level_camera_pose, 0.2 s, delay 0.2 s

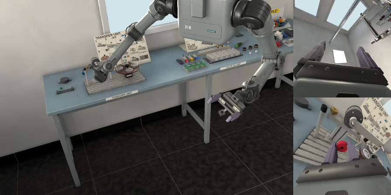R -419 915 1764, -24 36 90, 59 -68 43, 31. L 235 672 907, -66 -28 -70, 58 40 -71, 94. Base. Camera 1871, -5 55 84, 100 9 0
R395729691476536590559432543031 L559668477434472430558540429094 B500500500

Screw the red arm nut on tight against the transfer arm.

R394721696468509594560424527000
